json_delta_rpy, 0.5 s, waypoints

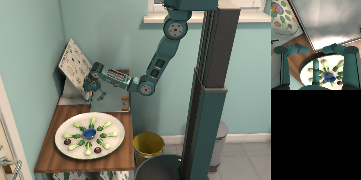R 495 -106 64, 0 0 -100, -64 77 0, 41, tips 0 -29 136, 25 14 137, -25 14 137. Base. Camera 300 1148 935, -3 -84 -54, -100 3 1

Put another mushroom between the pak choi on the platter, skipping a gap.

{"arm": {"position": {"x": -70.7, "y": -191.7, "z": -0.9}, "rotation": {"roll": 0.0, "pitch": 0.1, "yaw": -12.1}, "thumb": {"thumb_x": 0.0, "thumb_y": 0.8, "thumb_z": 0.0}, "index": {"index_x": -0.1, "index_y": 0.4, "index_z": -0.1}, "middle": {"middle_x": 0.1, "middle_y": 0.4, "middle_z": -0.1}}}
